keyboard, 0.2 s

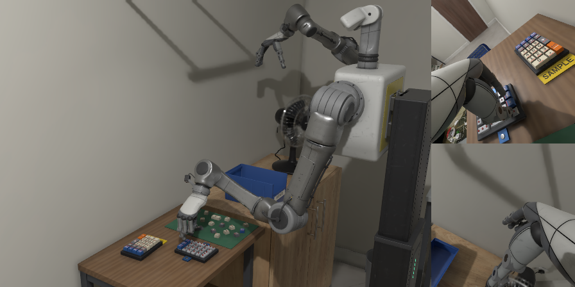R 236 266 1992, 0 100 0, -80 0 60, 104, tips 9 -10 133, 25 112 135, 7 113 135, -11 113 131. L -93 795 1464, 1 100 2, 52 -3 85, 13, tips 15 -30 135, 16 -74 135, 7 -47 79, -11 -43 70. Base. Camera 1647, 0 30 95, 100 -1 0

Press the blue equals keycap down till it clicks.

L> d8 f1 w7 i3 l2 x2 index 0 2 0
